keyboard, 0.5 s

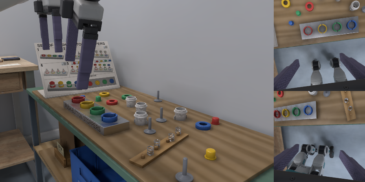R -145 91 572, -23 94 26, 40 34 -85, 128. L -309 64 892, 0 100 0, 60 0 -80, 128. Base. Camera 344, 0 25 97, 100 0 0

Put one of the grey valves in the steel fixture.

R> a4 r19 w26 k6 q4 l5
